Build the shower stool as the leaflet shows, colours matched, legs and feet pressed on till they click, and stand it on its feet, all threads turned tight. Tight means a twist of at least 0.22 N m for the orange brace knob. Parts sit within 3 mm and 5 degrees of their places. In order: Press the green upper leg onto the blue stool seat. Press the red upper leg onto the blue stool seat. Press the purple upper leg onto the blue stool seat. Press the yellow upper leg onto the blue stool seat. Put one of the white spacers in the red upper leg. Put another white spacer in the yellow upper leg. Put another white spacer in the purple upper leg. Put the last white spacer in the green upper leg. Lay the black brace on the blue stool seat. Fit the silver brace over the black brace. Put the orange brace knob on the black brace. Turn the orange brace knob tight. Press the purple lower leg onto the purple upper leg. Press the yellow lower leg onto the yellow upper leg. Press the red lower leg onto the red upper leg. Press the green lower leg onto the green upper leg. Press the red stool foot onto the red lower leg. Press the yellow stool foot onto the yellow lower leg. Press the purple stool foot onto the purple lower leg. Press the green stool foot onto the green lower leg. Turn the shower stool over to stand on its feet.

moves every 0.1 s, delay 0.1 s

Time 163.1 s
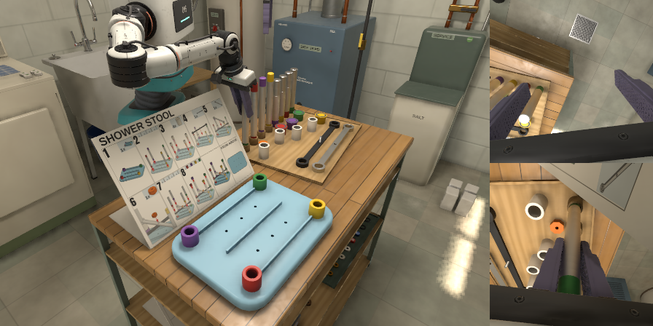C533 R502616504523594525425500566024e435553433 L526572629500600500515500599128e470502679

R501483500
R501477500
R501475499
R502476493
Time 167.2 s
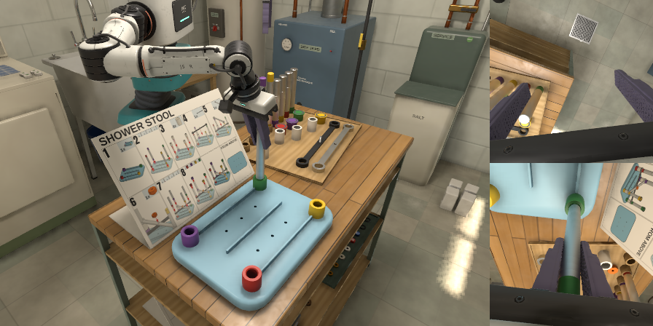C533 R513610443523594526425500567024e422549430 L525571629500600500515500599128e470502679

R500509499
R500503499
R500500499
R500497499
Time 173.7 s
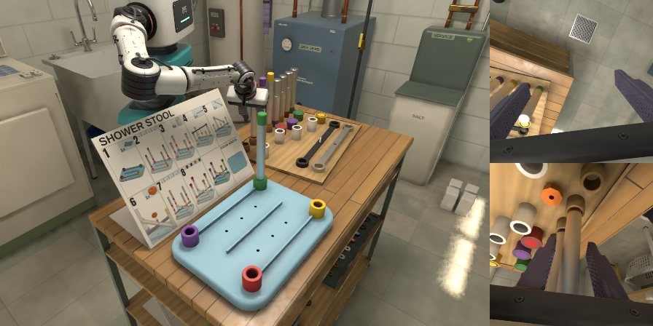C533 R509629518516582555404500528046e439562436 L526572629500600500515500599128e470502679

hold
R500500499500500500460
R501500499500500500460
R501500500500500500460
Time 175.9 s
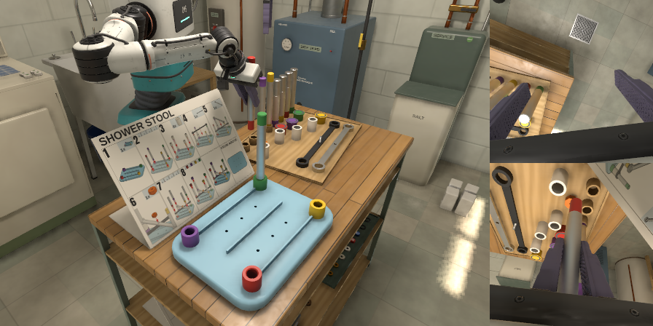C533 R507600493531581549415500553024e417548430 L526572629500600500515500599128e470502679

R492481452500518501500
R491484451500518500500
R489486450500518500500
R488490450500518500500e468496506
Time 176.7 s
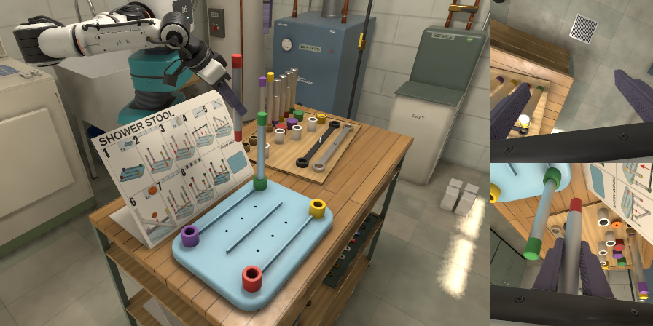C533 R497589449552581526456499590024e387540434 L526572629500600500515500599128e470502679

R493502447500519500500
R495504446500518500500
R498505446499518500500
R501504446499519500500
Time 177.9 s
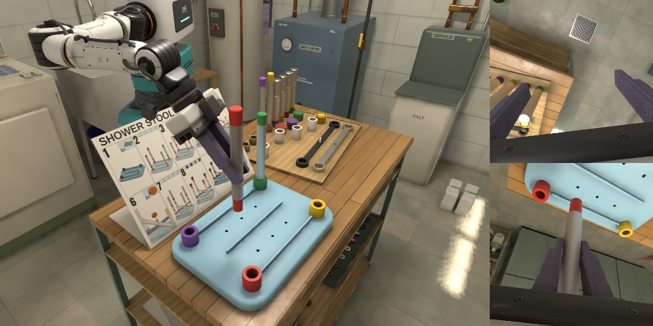C533 R500594379554582480537499593024e399542431 L526572629500600500515500599128e470502679

R514520454499516500500
R512526463499512500500
R510530474499507500500
R506525485498504500500
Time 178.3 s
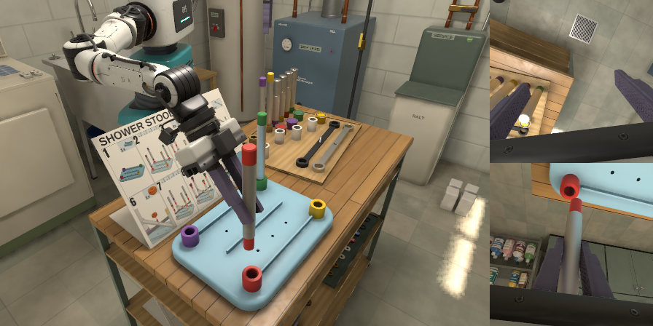C533 R505603359547582469557499582024e416548430 L526572629500600500515500599128e470502679

R503517495
R501508500
hold
R500500500
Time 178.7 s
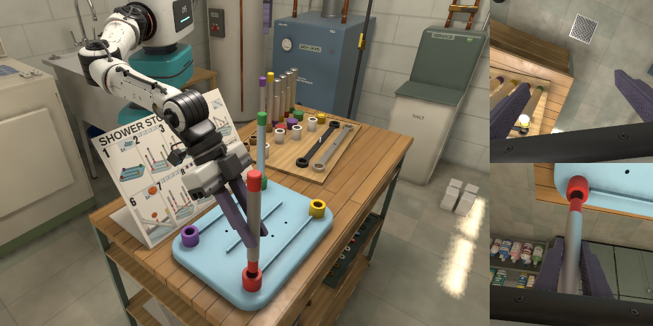C533 R507611355546582466560500580024e421551430 L526572629500600500515500599128e470502679

R500500500
hold
R500502501
R499504501
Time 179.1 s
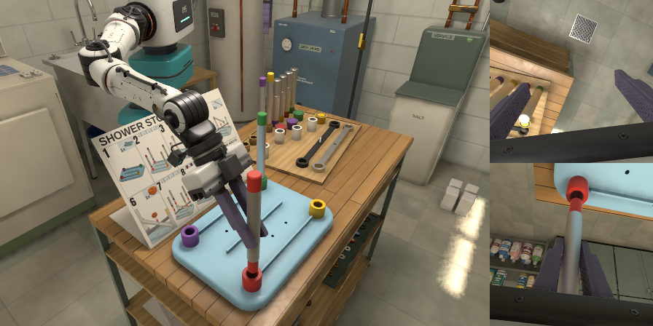C533 R507612355546582466560500580024e421551430 L526572629500600500515500599128e470502679

R499505500
R499506500
R499507500
R500508500
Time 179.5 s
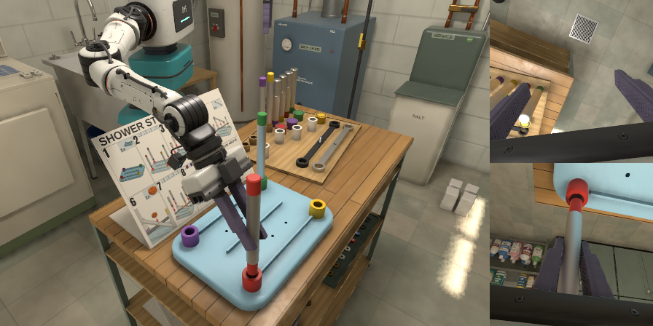C533 R506614356546582466560500580024e421552430 L526572629500600500515500599128e470502679

R500511500e502499500
R500514501
R500514500
R500514500
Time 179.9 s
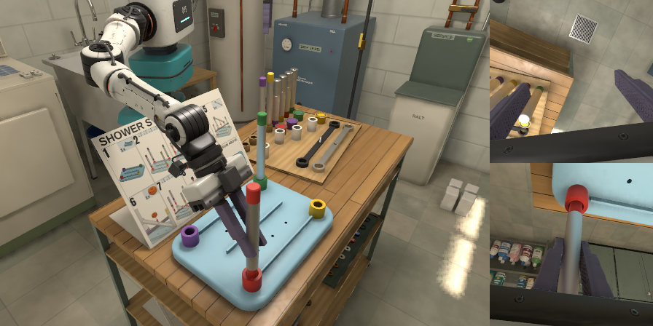C533 R506619356546582466560500580024e422552431 L526572629500600500515500599128e470502679

R500510500
R500507501
R500508501
R500511500
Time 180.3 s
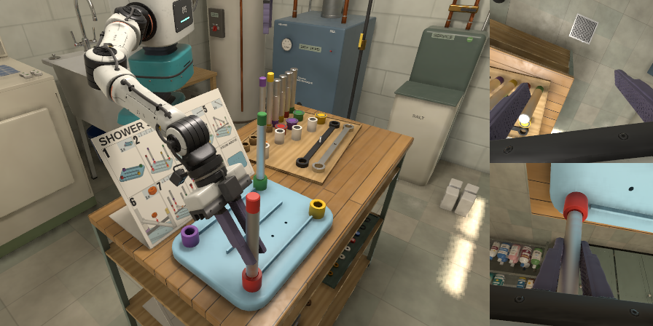C533 R506623356546582466560500580024e423554431 L526572629500600500515500599128e470502679

R500515500
R500518500
hold
hold
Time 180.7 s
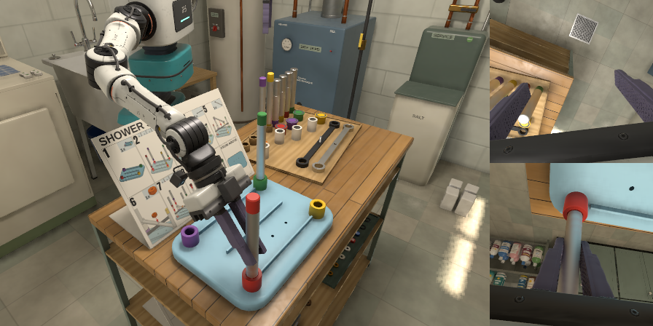C533 R506624356547581465560500580024e423555431 L525572630500600500515500599128e470502679

R500511501
R500506501
R500502500
R500499500
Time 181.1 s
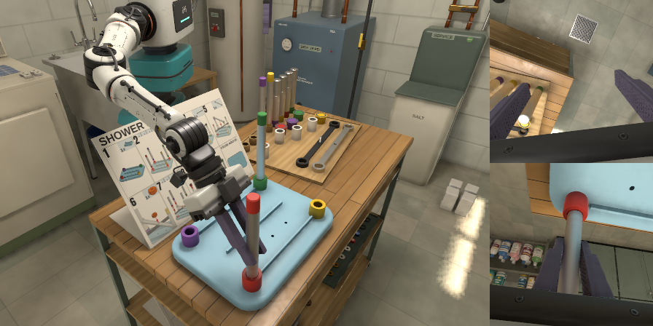C533 R506624356548580464560500580024e422554431 L525572629500600500515500599128e470502679

hold
hold
hold
R499499501501500501514
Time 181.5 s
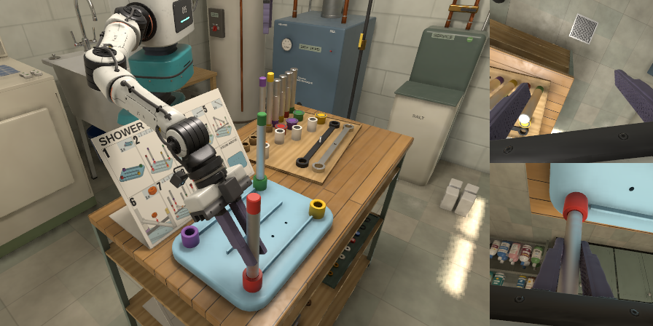C533 R507624355547581465559500580024e422554431 L526571629500600500515500599128e470502679

hold
hold
hold
hold
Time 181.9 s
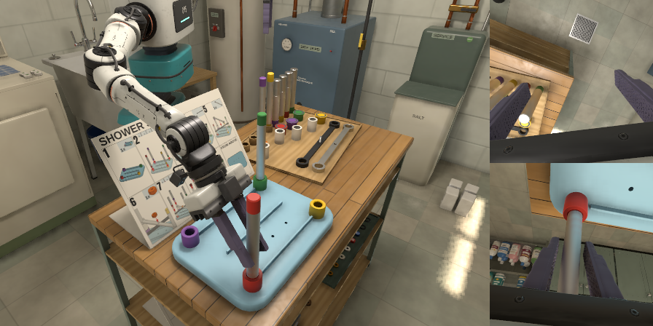C533 R506623356547581465560500580038e422554431 L526571629500600500515500599128e470502679

hold
R496493503
R491485507500500500509
R485474511
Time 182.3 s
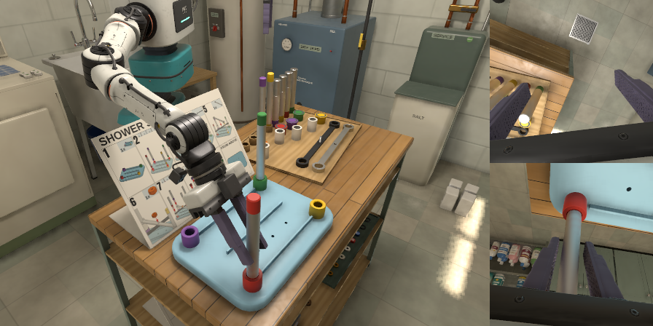C533 R505621356546582466560500580038e421553431 L526572629500600500515500599128e470502679

R481467516
R481463525
R483464534
R487469541501498500500
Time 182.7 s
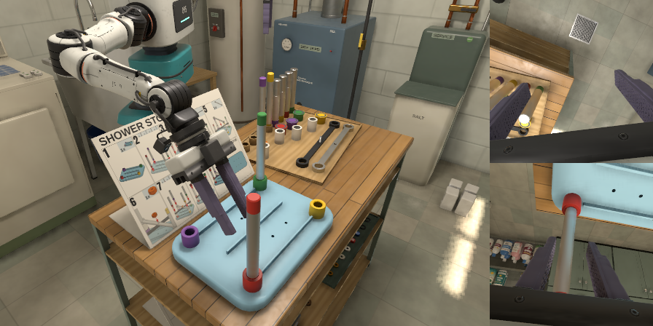C533 R498607365546581465560500580047e406546430 L525572629500600500515500599128e470502679

R492475546502497501500
R497479550502494502500
R500482553502492502500
R501485554502491502500
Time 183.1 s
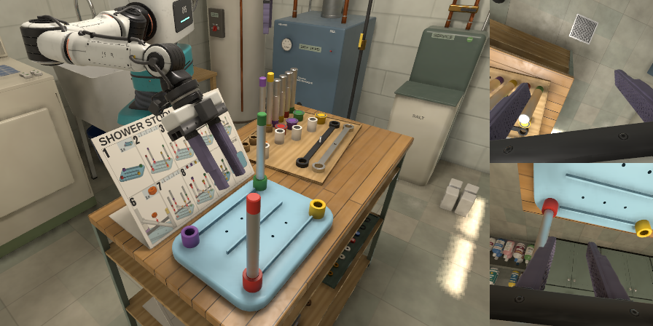C533 R494596386547582469555500584047e393539433 L526572629500600500515500599128e470502679

R503486555503490503500
R505488555503489503500
R506488555502490503500e501504499
R506487554502490503500
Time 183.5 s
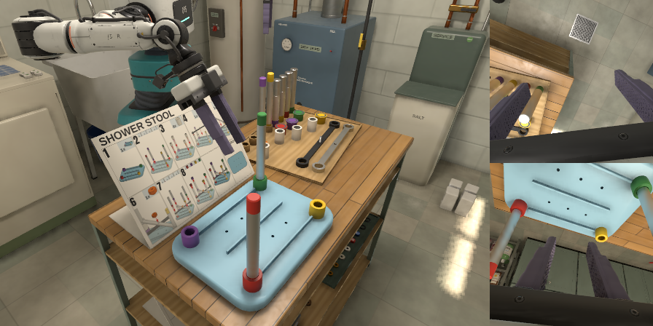C533 R496590409548585477542500591047e389537434 L526572629500600500515500599128e470502679

R507487554502490503500
R507487554502490503500
R508486554502490503500
R508487554502490503500
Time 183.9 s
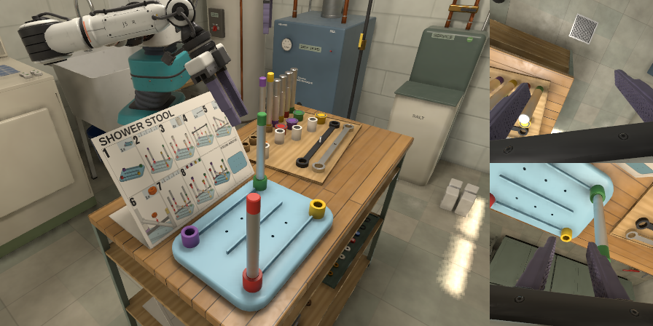C533 R498584433547587486529500596047e393539433 L526572629500600500515500599128e470502679

R508489554501490503500
R507492554501490503500
R506495555501490503500
R506499555501490503500
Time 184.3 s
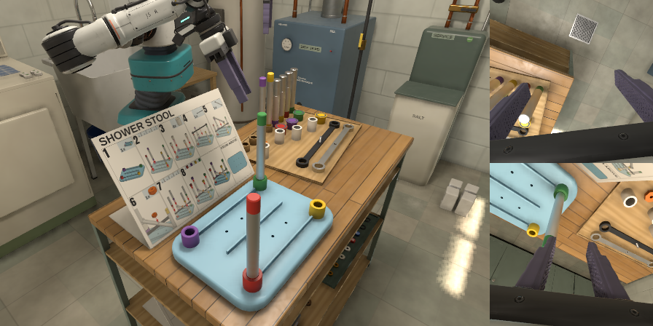C533 R502580456545589493515500599047e405543430 L526572629500600500515500599128e470502679

R506501554501490503500e544508501
R505502554501490503500e546506505
R504503555500490503500e547506507
R504505555500490503500
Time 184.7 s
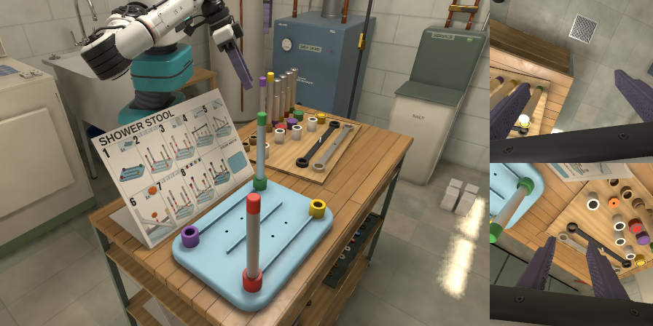C533 R504580480541591500500500600047e425547431 L526572629500600500515500599128e470502679

R504506554500490503500
R504507554501491503500
R504507554501491503500
R504509553500492502500
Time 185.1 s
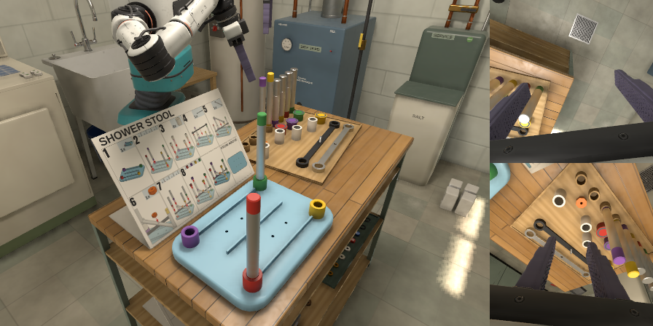C533 R506583504536593506486500599047e447549438 L526572629500600500515500599128e470502679

R504510550500493502500
R504509541500495501500
R504509530
R503508517e510501509
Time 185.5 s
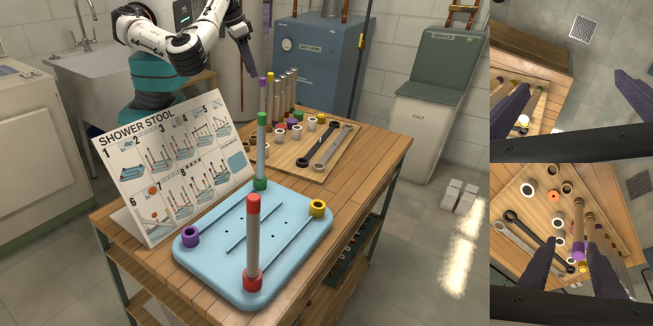C533 R508587524533594508477500597047e466551450 L526572629500600500515500599128e470502679

R503507507
R502504501
hold
hold
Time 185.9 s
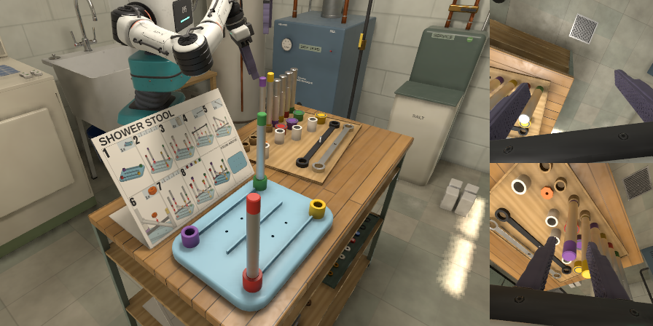C533 R509589527533594508477500597047e469552453 L526572629500600500515500599128e470502679

hold
R502507501
R504514501
R506519502
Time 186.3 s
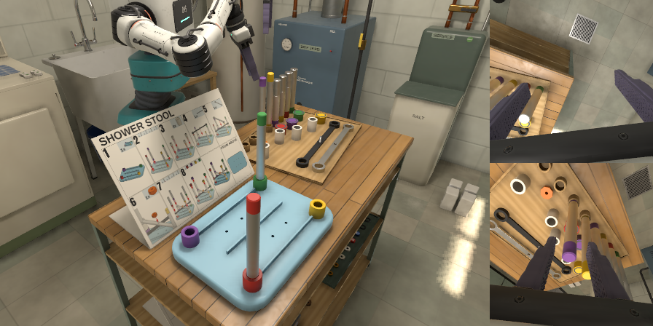C533 R509591527534594508477500597047e468553453 L525572629500600500515500599128e470502679

R508521502
R508523502
R508523502
R507523502
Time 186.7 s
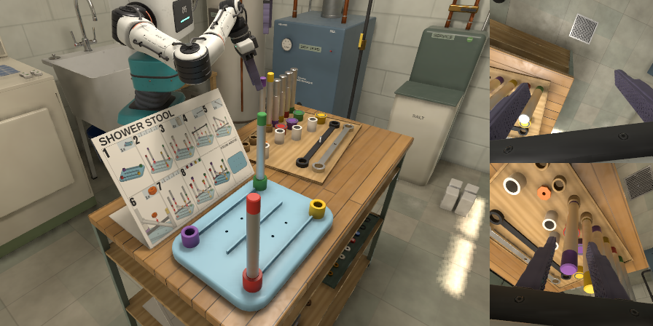C533 R513601528533594508477500597047e468557454 L526572629500600500515500599128e470502679

R508522502
R508523502
R508522503
R506518502
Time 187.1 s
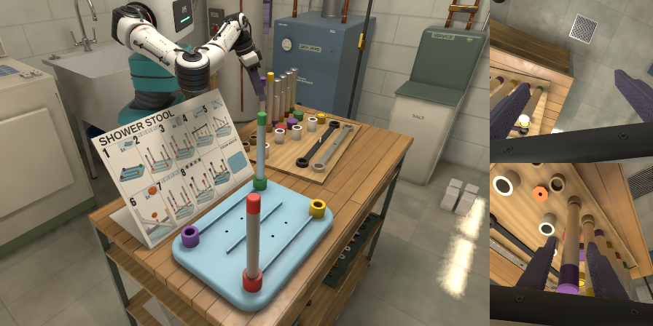C533 R516611529533594508477500597047e467563455 L526572629500600500515500599128e470502679

R505514501500500500500
R503508501
hold
hold
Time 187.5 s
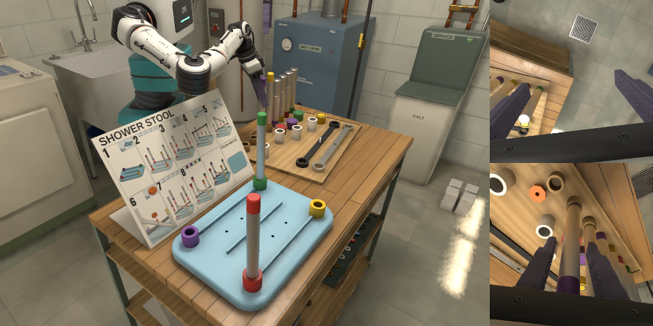C533 R518616530533594508477500597047e467566456 L526572629500600500515500599128e470502679

R500500499500500500460
R500500499500500500460
R500500500500500500460
R500500500500500500464
hold
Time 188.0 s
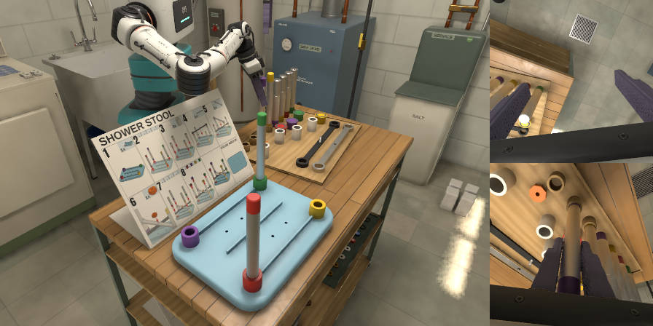C533 R518616529533594508477500597024e467566456 L526572629500600500515500599128e470502679

hold
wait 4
R500492500
R500483500
R500477501
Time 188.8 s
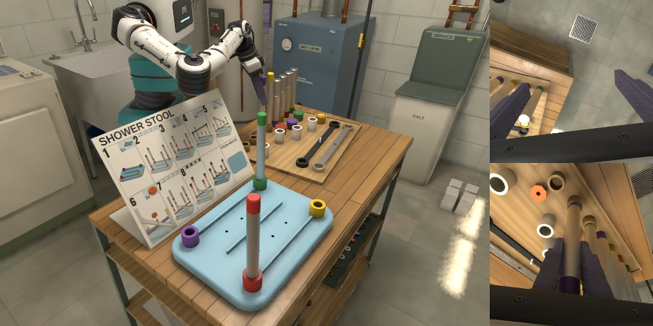C533 R518614529533594508477500597024e467565456 L526572629500600500515500599128e470502679

R500475499
R499480492
R498486482e489489485
R495489468
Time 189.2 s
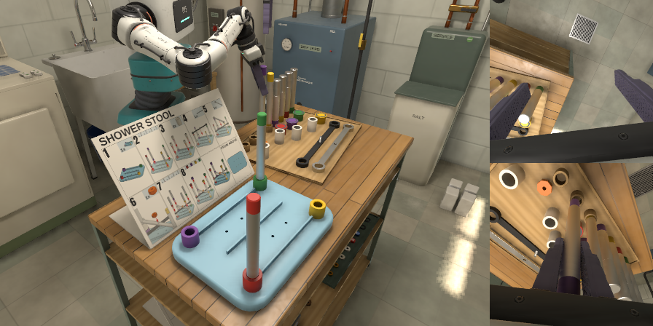C533 R518605527533594508477500597024e468561455 L526572629500600500515500599128e470502679

R494487457
R492487451
R492487449
R491487449
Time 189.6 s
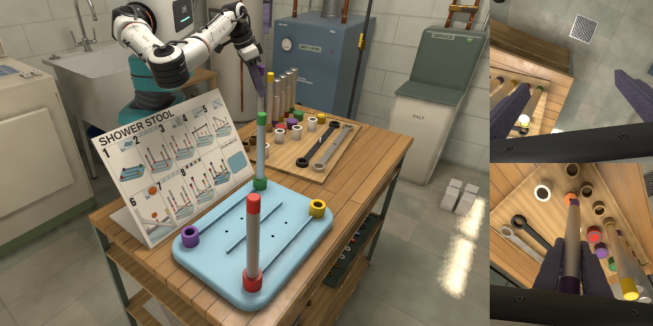C533 R515599508533594509477499597024e455556443 L526572629500600500515500599128e470502679

R490487449
R490487449
R489487449
R488486450
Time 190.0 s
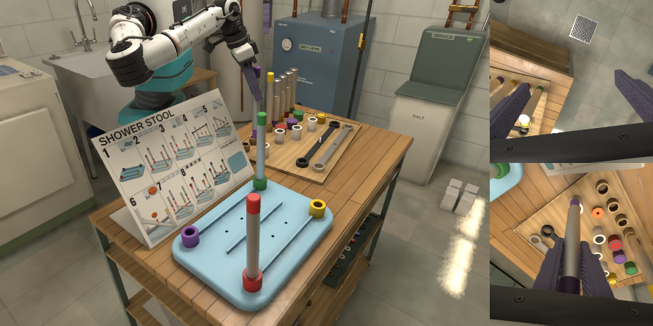C533 R510593486533594509477499597024e436552433 L526572629500600500515500599128e470502679

R487485450
R486485450
R485485451
R484486451
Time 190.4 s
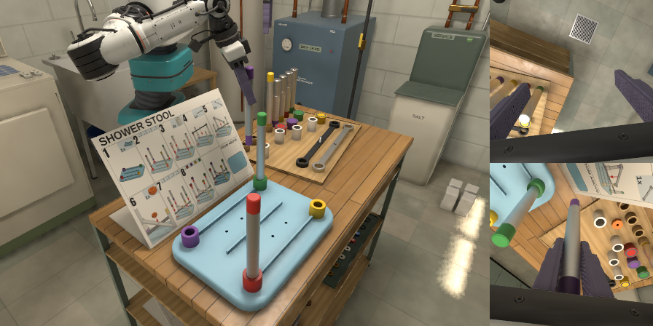C533 R504587464533594509477499597024e418547430 L526572629500600500515500599128e470502679

R482488451
R480490451
R479493451
R479496451
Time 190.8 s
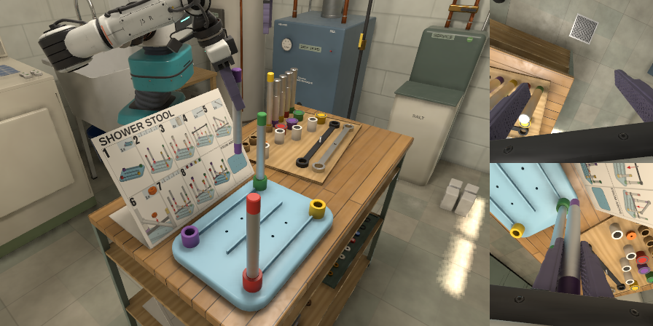C533 R496582442533594509477499597024e404542430 L526572629500600500515500599128e470502679

R478500451e480497503
R477505452
R477508452
R477513453
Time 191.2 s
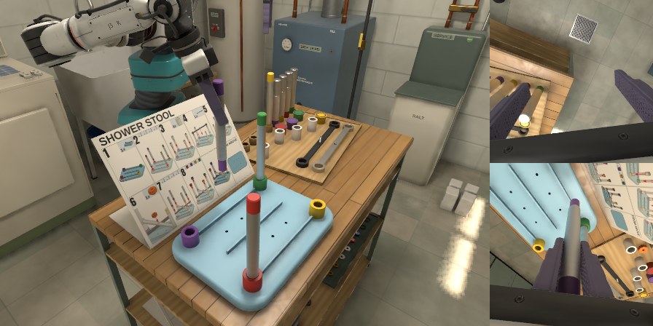C533 R486583421533594509477499597024e394540432 L526572629500600500515500599128e470502679

R477515454
R478517455
R478519456
R480520460
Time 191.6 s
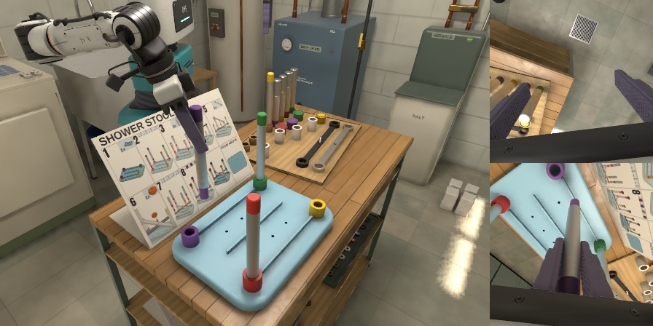C533 R476590401533594509477499597024e390539433 L525572629500600500515500599128e470502679

R483520466
R489516478
R494511488
R497505495
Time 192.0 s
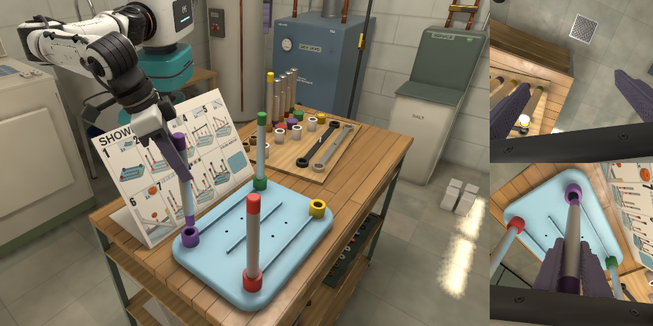C533 R470598388533594509477499597024e392539433 L526572629500600500515500599128e470502679

R499502499
hold
hold
R500501500
R500503500
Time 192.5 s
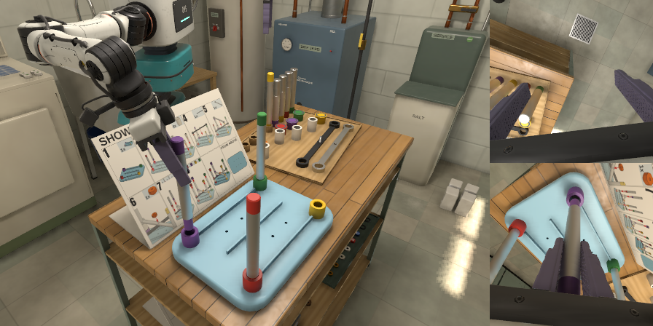C533 R469599387533594508477500597024e392539433 L526572629500600500515500599128e470502679

R500504500
R500505500
R500506501
R500508501
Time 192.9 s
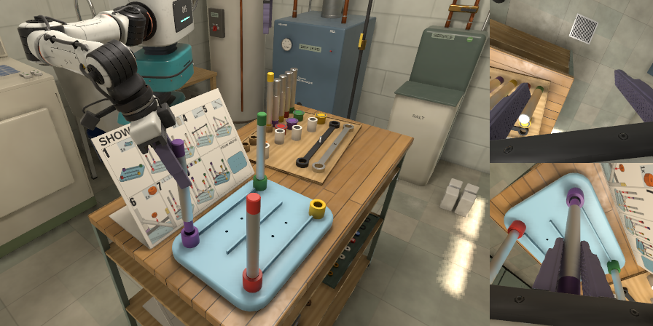C533 R469601387533594508477500597024e392539433 L526572629500600500515500599128e470502679

R500511500
R500514500
R500515500
R500513500
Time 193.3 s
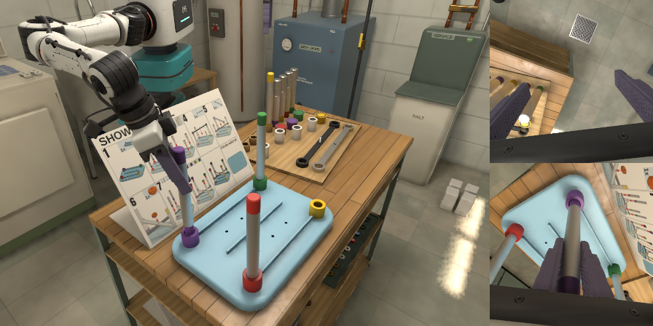C533 R469605387533594508477500597024e392539433 L526572629500600500515500599128e470502679

R499510500
R500507500
R500508500
R500510500
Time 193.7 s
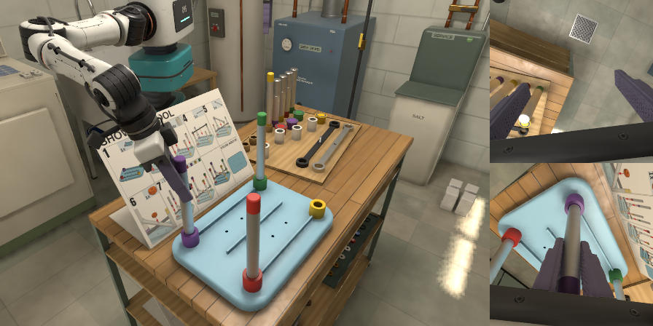C533 R469610387533594508477500597024e392540433 L526572629500600500515500599128e470502679

R500514500
R500517500
hold
R499515500
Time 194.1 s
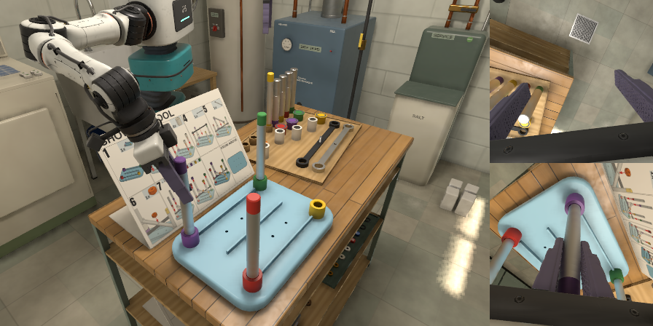C533 R469611387535593508477500597025e392540433 L525572630500600500515500599128e470502679

R499509500
R499504500
R499500500
R499497500
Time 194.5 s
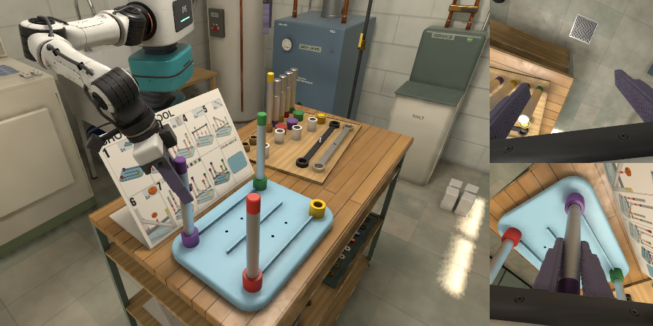C533 R469611387535593508477500597024e391540433 L525572629500600500515500599128e470502679

hold
hold
hold
R500499500500500500500
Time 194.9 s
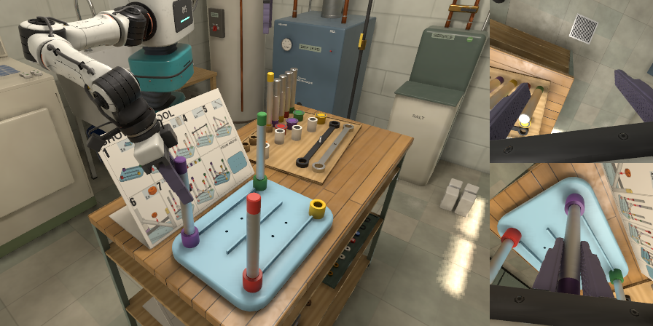C533 R469611387534594508477500597024e391540433 L526571629500600500515500599128e470502679

hold
hold
hold
R500499500
hold
hold
hold
R500500500500500500514
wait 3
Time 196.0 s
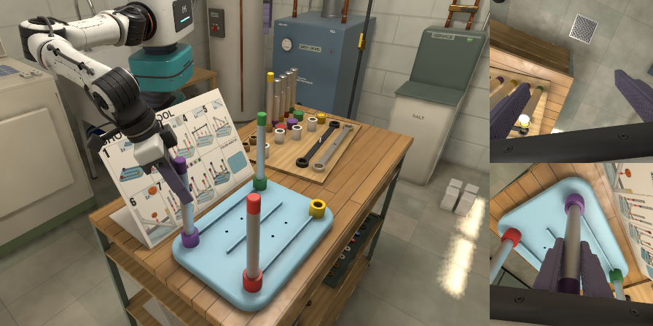C533 R469611387534594508477500597024e392540433 L525572629500600500515500599128e470502679

hold
hold
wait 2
R497491500500500501500
R493480499
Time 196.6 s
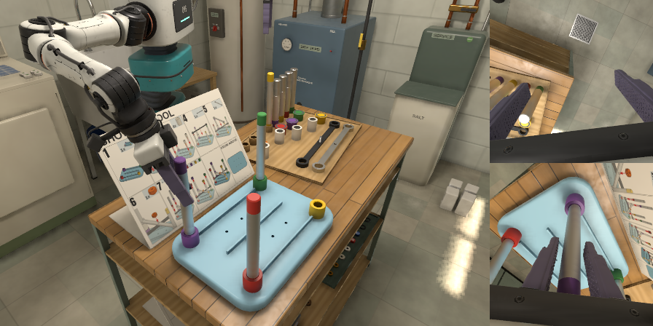C533 R469611387534594508477500597038e392540433 L526572629500600500515500599128e470502679

R489469497
R485461496
R480455495
R477454495
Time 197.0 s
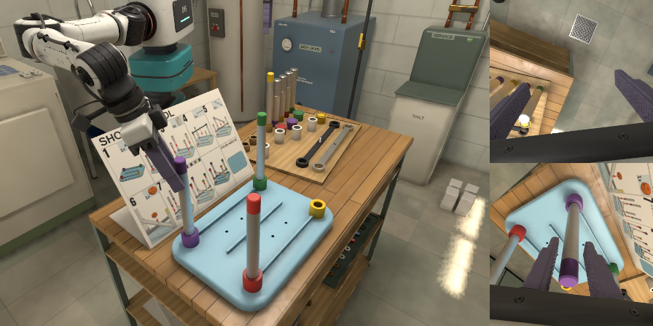C533 R465598386534594508477500597038e389538434 L526572629500600500515500599128e470502679

R474455495
R470458495
R464464496
R460472497
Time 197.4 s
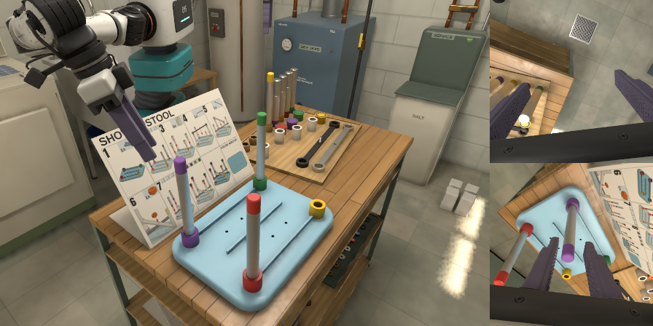C533 R453578384534594508477500597038e386536435 L526572629500600500515500599128e470502679

R461486503
R466500509
R477512519
R489520529
